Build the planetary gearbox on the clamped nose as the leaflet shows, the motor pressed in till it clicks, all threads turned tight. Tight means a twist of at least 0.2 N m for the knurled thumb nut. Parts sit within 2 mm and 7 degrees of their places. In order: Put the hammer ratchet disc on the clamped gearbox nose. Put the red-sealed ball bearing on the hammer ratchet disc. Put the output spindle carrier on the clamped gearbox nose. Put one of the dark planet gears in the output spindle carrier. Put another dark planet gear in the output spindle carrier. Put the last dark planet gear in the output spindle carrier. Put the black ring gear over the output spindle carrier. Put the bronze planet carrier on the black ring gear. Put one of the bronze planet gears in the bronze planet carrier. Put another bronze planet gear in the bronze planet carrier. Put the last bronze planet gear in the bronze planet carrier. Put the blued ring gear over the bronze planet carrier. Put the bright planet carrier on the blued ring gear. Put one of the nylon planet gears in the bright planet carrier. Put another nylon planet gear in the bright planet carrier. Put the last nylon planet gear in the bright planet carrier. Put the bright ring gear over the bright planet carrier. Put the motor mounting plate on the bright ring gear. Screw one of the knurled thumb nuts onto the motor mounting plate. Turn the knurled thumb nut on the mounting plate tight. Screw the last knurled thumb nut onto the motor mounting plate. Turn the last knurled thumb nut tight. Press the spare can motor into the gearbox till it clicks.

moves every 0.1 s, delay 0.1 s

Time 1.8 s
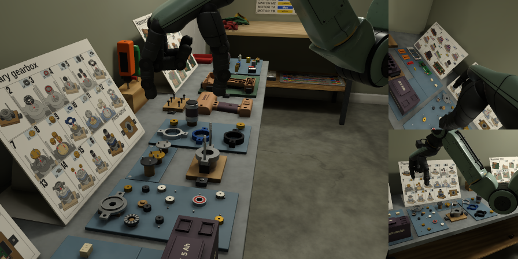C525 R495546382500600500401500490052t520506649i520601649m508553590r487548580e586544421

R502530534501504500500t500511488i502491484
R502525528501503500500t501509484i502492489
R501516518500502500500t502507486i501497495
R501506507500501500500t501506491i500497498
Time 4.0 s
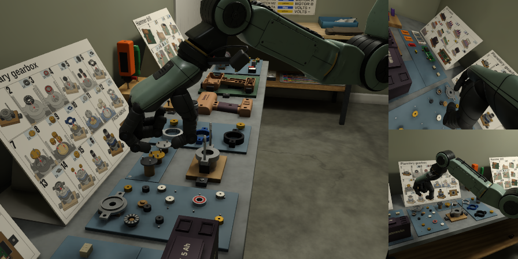C525 R482580388501600501405501468020t522528628i523583630m508552590r487548580e587545428

R476537487499487501500
R478537488499488501500
R480536489499489501500
R485531492499492502500
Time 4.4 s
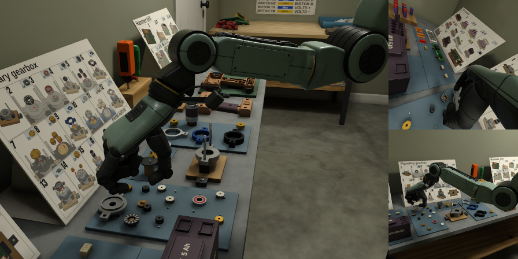C525 R472596383502600501413502451020t522528628i523583630m508552590r487548580e577540426

R491524495499495502500
R496514497
hold
hold
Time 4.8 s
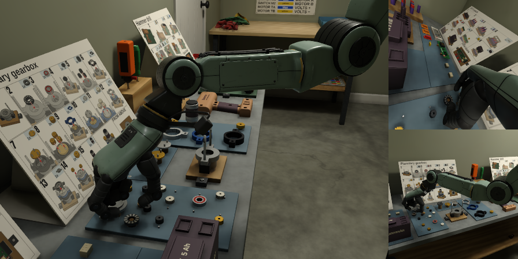C525 R469603381500600500415500447020t522528628i523583630m508552590r487548580e574538426

hold
R501506500
R502512499
R501513499
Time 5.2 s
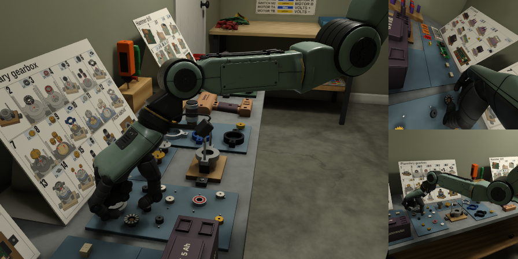C525 R470605381500600500415500447020t522528628i523583630m508552590r487548580e575538426

R500509500
R500504500
hold
R500500500
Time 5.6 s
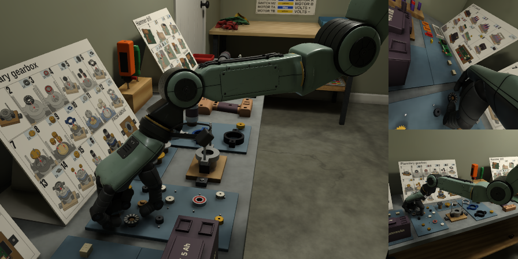C525 R470608381500600500415500447020t522528628i523583630m508552590r487548580e574538426

hold
Rt500501500i500499500
Rt500505500i500495500
hold
Rt500504500i501495500
Ri501495500
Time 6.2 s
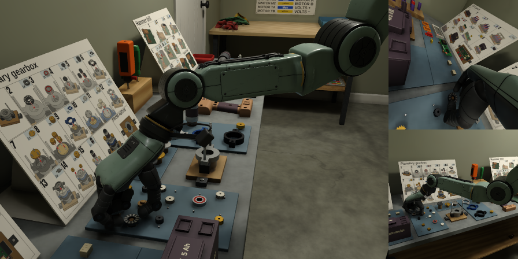C525 R470608381500600500415500447013t522533628i523578630m508552590r487548580e574538426

Rt500502500i501495500
Rt500502500i500495500
Rt500499500i500499500
Rt500502499i500497499m500500499r500500499
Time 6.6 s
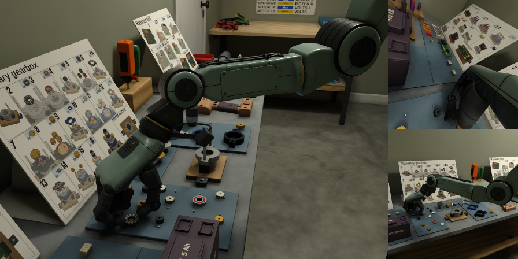C525 R470608381500600500415500447011t522534629i524575631m508552590r487548580e574538426

Rt501505497i501495497m500500496r500500496
R500499500t501507497i501494497
R500495500m500500496r500500496
R500489500t500507497i502491496m500500496r500500497
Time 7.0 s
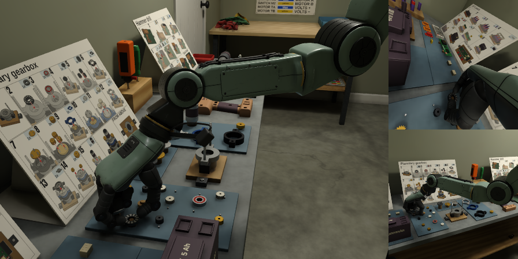C525 R470607381500600500415500447010t523535629i524575631m508552585r487548576e574538426

R500487500m500500496r500500497
R501489500m500500496r500501497
R501493500
R500498500m500500496r500501497
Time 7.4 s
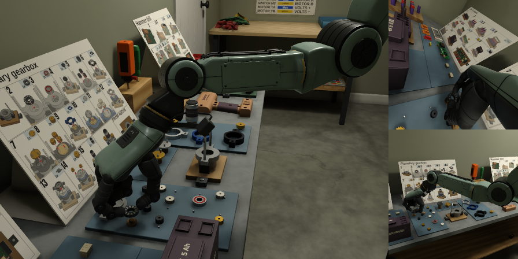C525 R470602381500600500415500447010t523535629i524575631m508552580r487549572e575538426

hold
Rm500501497r500501497
R501498502
R509489512
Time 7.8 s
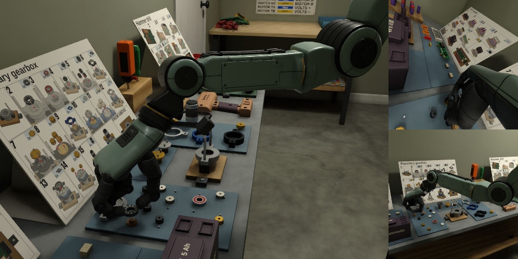C525 R470602381500600500415500447010t523535629i524575631m508553576r487550568e575538426

R517480523m500501499r500502499
R522475532
R524473537500499499500
R526473538
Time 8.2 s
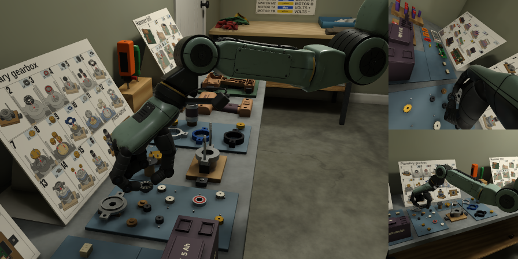C525 R479592394499600500415499447011t523535629i524575631m508554576r486552567e586545433

R526475538500500498500
R527478540500500498500
R528480541
R529484542500500498500
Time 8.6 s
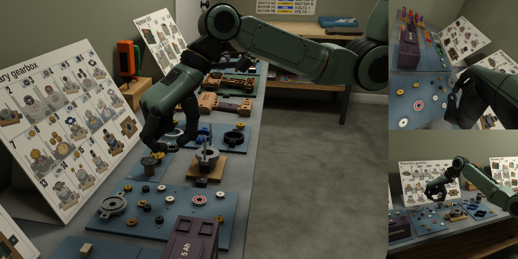C525 R491582411500600499415499447011t523535629i524575631m508554576r486552567e596550439

R529489542
R528501542
R526515539500500498500
R520531529
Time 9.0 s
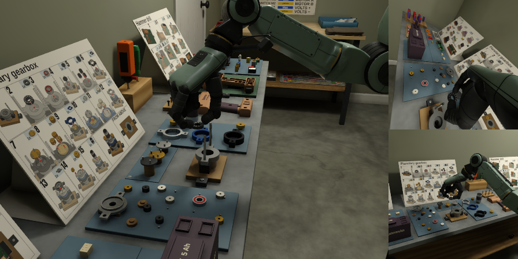C525 R503582429501600498415500447011t523535629i524575631m508554576r486552567e607553444

R512541517
R506539508
R502528502
R500515500
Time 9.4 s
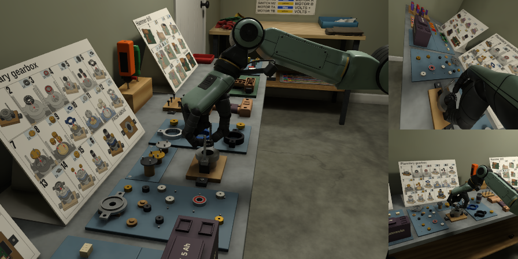C525 R507597433502600498415501447011t523535629i524575631m508554576r486552567e613554444

hold
hold
hold
R500501499
R499502499499499501500
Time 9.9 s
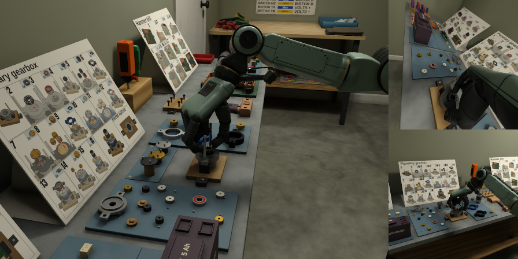C525 R507599433502600498415501447011t523535629i524575631m508554576r486552567e613554444

R500504500
R500504500500500500500
R500503500
hold
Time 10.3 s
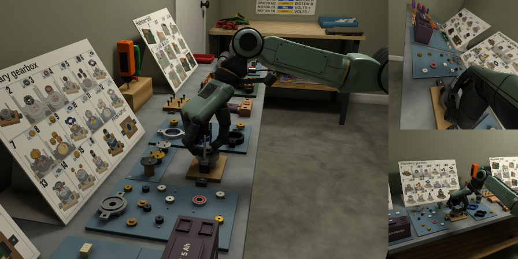C525 R507600433501600498415500447011t523535629i524575631m508554576r486552567e613554444

hold
hold
Rt500504498i501495498
Rt499500500i500499500
Rt500499500i500501500
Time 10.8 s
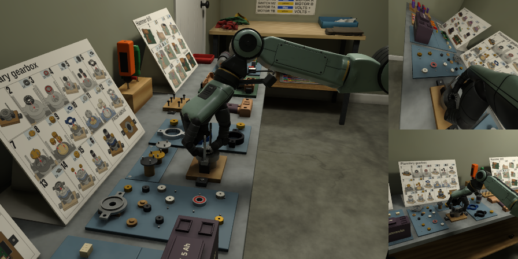C525 R507600433501600498415500447011t523535629i524575631m508554576r486552567e613554444

hold
Rt501498500i500502500
Rt500496500i499506500m500499506r500498505
Rm500498509r500496508
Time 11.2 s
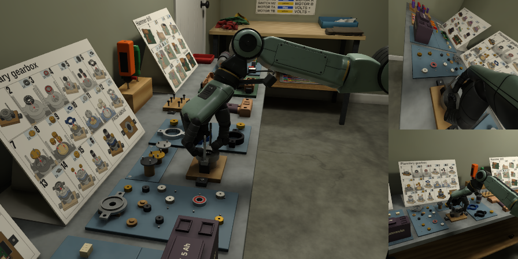C525 R507600433501600498415500447014t523533629i524577631m508554576r487552568e613554444

Rm500498509r500497508
Rm500500507r500499506
Rm500500505r500500504
Rr500500503
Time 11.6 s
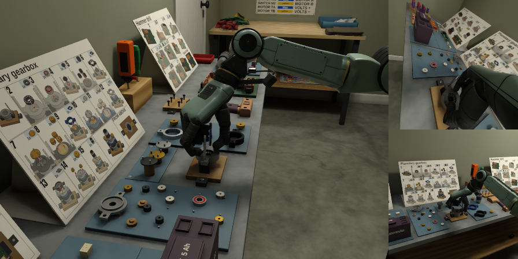C525 R507600433501600498415500447018t523530629i523582631m508552587r487548577e613554444

R500502500
R500503500
Ri499501500
Ri499501500
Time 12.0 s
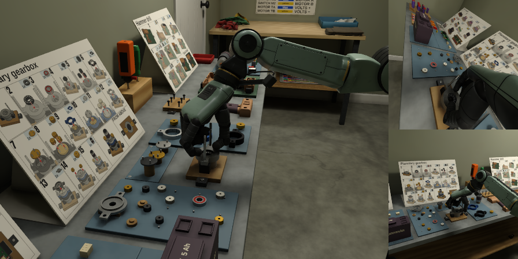C525 R506601433501600498415500447018t523530629i523582630m508552589r487548580e613554444

hold
hold
R500487500t499498500i499503501
R500471500i499504501
R499460496500499500500t500499500i500502500
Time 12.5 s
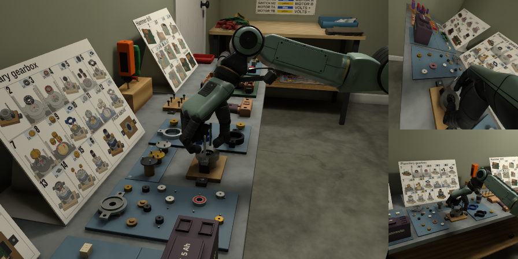C525 R506595433501600498415500447020t522529629i522584631m508552589r487548580e612554444

R499457490500496500500
R498465479500491500500i500499500
R496480469501487499500i500499500
R494499463501485500500
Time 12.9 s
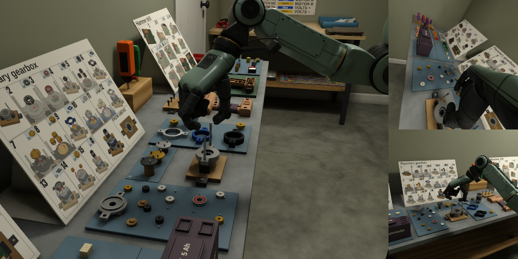C525 R505580425501600499422500437021t522528629i522584631m508552589r487548580e606553444

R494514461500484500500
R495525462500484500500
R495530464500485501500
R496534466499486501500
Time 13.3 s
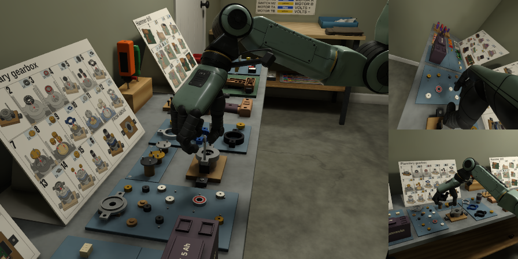C525 R503588410501600500437501422020t522529629i522584631m508552589r487548580e601552441

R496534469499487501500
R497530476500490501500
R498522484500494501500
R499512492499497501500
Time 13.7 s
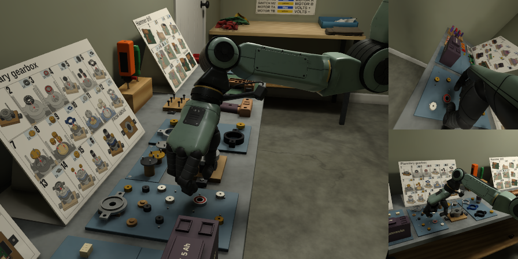C525 R501602398501600501452501412020t522529629i522584631m508552589r487548580e596550438

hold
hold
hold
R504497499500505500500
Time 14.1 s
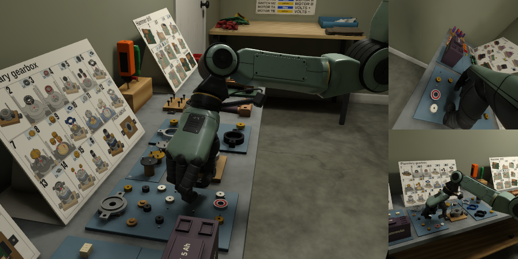C525 R501603397500600500453500412020t522529629i522584631m508552589r487548580e596550438

R508494498500511500500
R511494497500514500500
R511496497500515500500
R511498497500516500500
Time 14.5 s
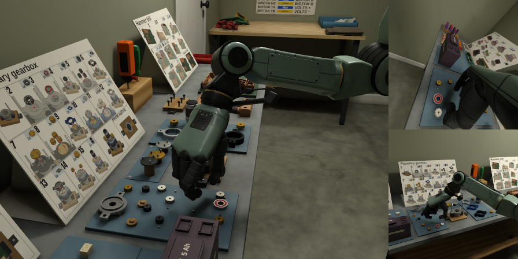C525 R505601396500600500437500422020t522529629i522584631m508552589r487548580e604552438

R511499497500516500500
R511501497500516500500
R510502497500515500500
R509505498500512501500
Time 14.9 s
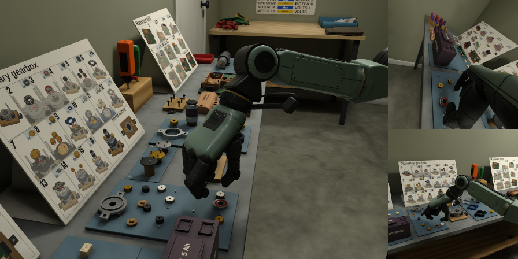C525 R510601394500600500420500440020t522529629i522584631m508552589r487548580e613554438

R506507499500509501500
R503506499
hold
hold
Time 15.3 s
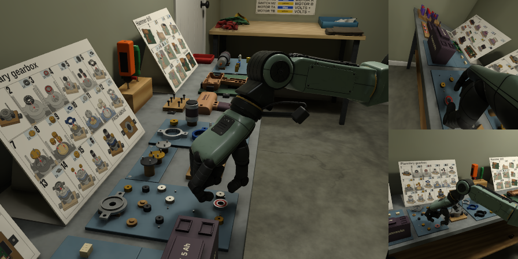C525 R512603394500600500415499447020t522529629i522584631m508552589r487548580e617555438

hold
R501506500
R500512500500500499500
R500513500
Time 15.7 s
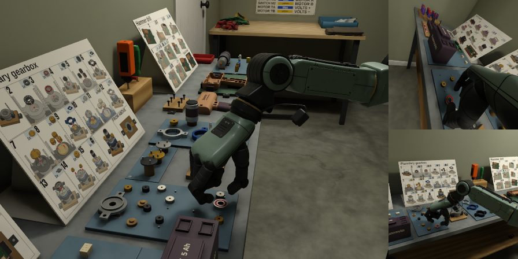C525 R512606394500600500416500446020t522529629i522584631m508552589r487548580e617555438

R499510500
R500506500
hold
hold
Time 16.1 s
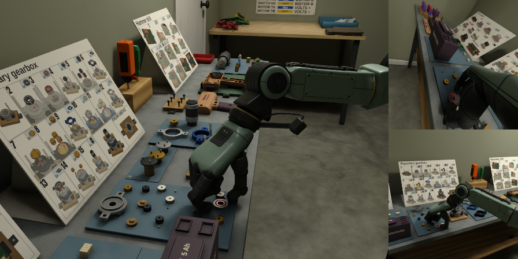C525 R512609394501600500416500446020t522529629i522584631m508552589r487548580e617555438

hold
Rt500502500i500498500
Rt500505500i501495500
Ri501495500
Ri501495500
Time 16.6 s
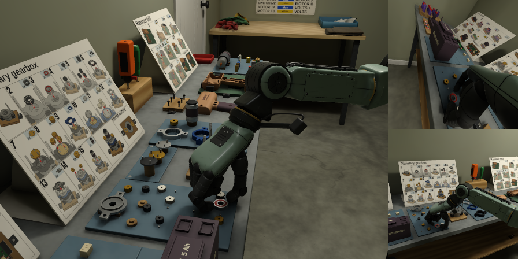C525 R512609394500600500416500446014t522532629i523580631m508552589r487548580e617555438

Rt500502500i501495500
Ri500495500
Rt500502500i500495500
Rt500499499i500499499
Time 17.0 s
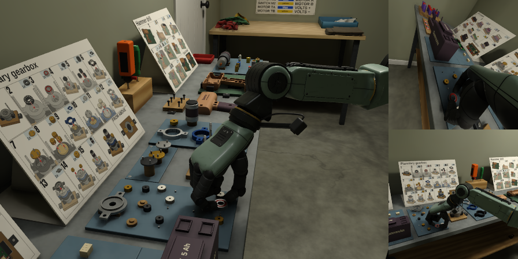C525 R512609394500600500416500446010t522534629i524575631m508552589r487548580e617555438

Rt500502498i501497498m500500499r500500499
Rt500506497i501494497m500500496r500500496
R500499500t500508497i501493496
R500494500i501492496m500500496r500500496
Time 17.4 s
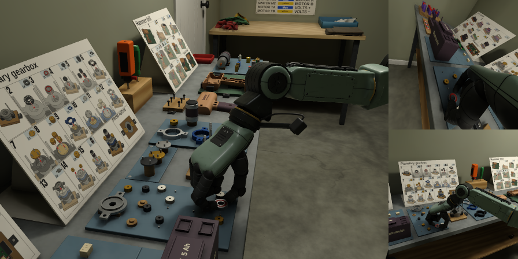C525 R512609394500600500416500446010t523535629i524575631m508552586r487549576e617555438

R500489500t501508497i502490496m500500496r500500497
R500487500t500508497m500500496r500500497
R500488500m500500496r500501497
hold
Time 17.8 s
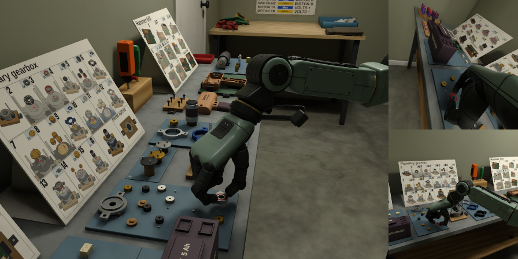C525 R512604394500600500416500446010t523534629i524575631m508552581r487549572e617555438

R500498500m500500496r500501497
hold
Rm500501497r500501497
R499498501
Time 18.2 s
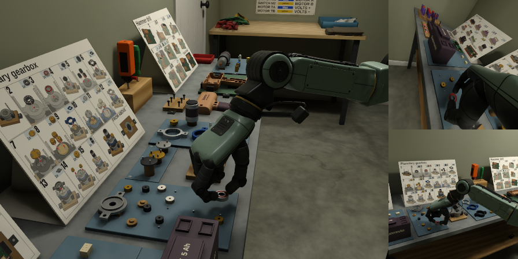C525 R512603394500600500416500446010t523534630i524575631m508553577r487550569e617555438

R498486508
R498474517m500501500r500501499
R496469527
R495469535
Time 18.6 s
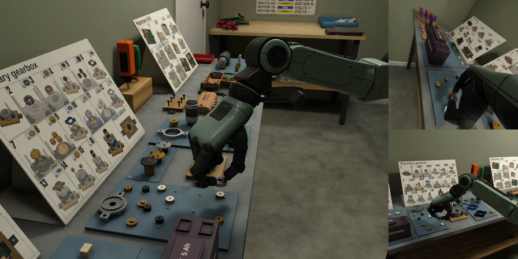C525 R511594401500600500415500447011t523534630i524575631m508554576r486551567e616555439

R494471539
R494474541
R494479544
R493485545
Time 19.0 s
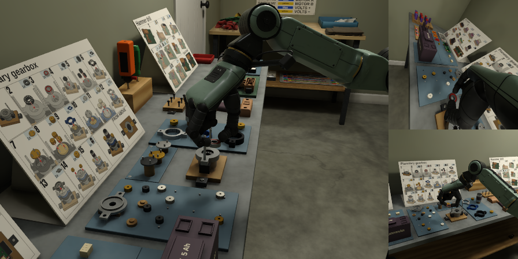C525 R508583419500600499416499446011t523534630i524575631m508554576r486551567e612554442

R494502540
R495519533
R497531519
R499535506
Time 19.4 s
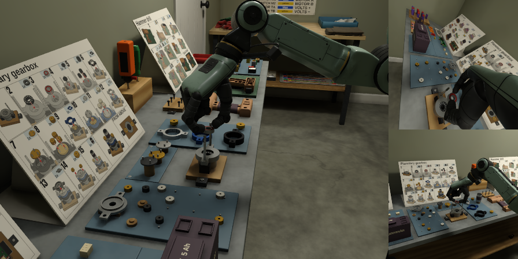C525 R506589433501600499416500446011t523534630i524575631m508554576r486551567e611554444

R501529500
R501520499500501500500
R500510499
R500503500
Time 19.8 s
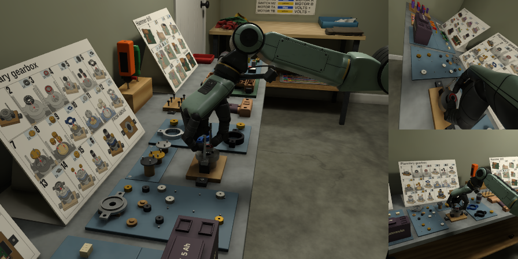C525 R506598433501600499415500447011t523534630i524575631m508554576r486551567e613554444

hold
hold
R500501499
R500503500
R500504500
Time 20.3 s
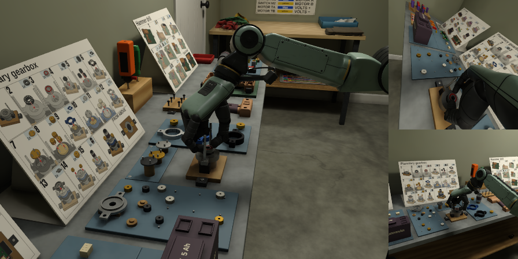C525 R506599433501600499415500447011t523534630i524575631m508554576r486551567e613554444

R500504500
hold
hold
R500498500
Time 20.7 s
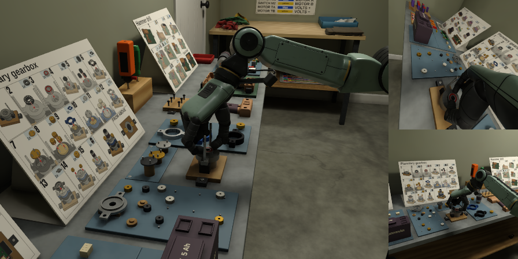C525 R506600433501600499415500447011t523534630i524575631m508554576r486551567e613554444

R500495500
R500495500
hold
hold
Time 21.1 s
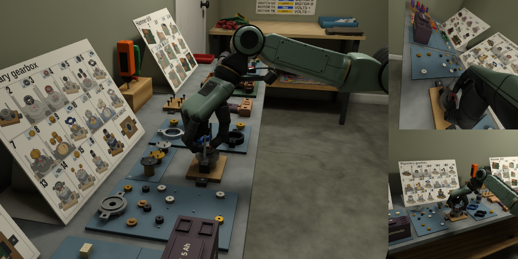C525 R506598433501600499415500447011t523534630i524575631m508554576r486551567e613554444

hold
R500502500
R500503500500499499500
R500504500
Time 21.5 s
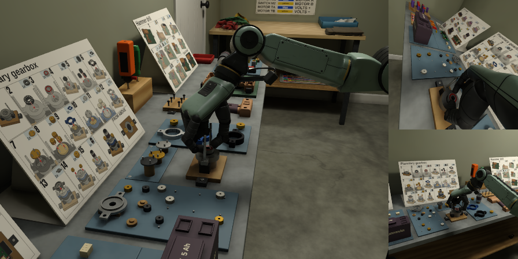C525 R507599433501600499415501447011t523534630i524575631m508554576r486551567e613554444

R499504500
hold
hold
hold
R500501500
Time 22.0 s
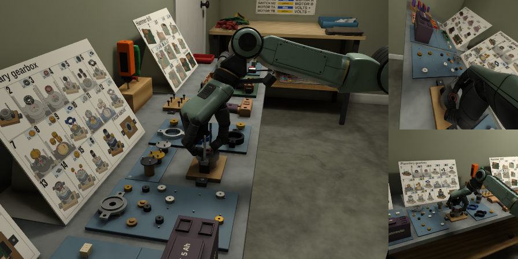C525 R506600433502600499416501446011t523534630i524575631m508554576r486551567e613554444

R500502500
hold
hold
Rt499506497i501493497
Rt500502499i501498499
